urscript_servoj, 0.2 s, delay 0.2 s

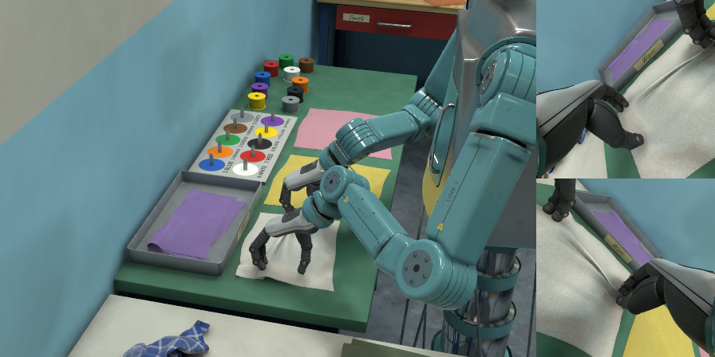R joints 19 13 -57 105 -14 -85 60, 396 -49 21, 1 -4 -100, 100 -5 2, 0, tips 16 42 123, 21 58 125, 4 57 124. L joints 20 32 -55 114 -2 -75 58, 403 138 24, 3 4 -100, -100 5 -2, 59, tips 15 -10 124, 21 -84 125, 4 -84 125. Torso joints 389. Base. Camera 229 1361 917, 15 -86 -49, -98 -18 2
servoj([0.3397, 0.2292, -0.9928, 1.8261, -0.2407, -1.4804, 1.0461]) # right
rq_move(255) # right
set_thumb([0.016, 0.042, 0.123]) # right
set_index([0.021, 0.058, 0.125]) # right
set_middle([0.004, 0.057, 0.124]) # right
servoj([0.3545, 0.5618, -0.9636, 1.9819, -0.0293, -1.3146, 1.0130]) # left
rq_move(97) # left
set_thumb([0.015, -0.010, 0.124]) # left
set_index([0.021, -0.084, 0.125]) # left
set_middle([0.004, -0.084, 0.125]) # left
set_torso([0.389])
set_base([0.000, 0.000, 0.0000])

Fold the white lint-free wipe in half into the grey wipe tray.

servoj([0.3380, 0.2312, -0.9949, 1.8246, -0.2475, -1.4745, 1.0497]) # right
rq_move(253) # right
set_thumb([0.016, 0.053, 0.118]) # right
set_index([0.020, 0.048, 0.121]) # right
set_middle([0.004, 0.054, 0.123]) # right
servoj([0.3567, 0.5535, -0.9623, 1.9667, -0.0232, -1.3188, 1.0131]) # left
rq_move(101) # left
set_thumb([0.015, -0.010, 0.125]) # left
set_index([0.021, -0.083, 0.126]) # left
set_middle([0.004, -0.082, 0.125]) # left
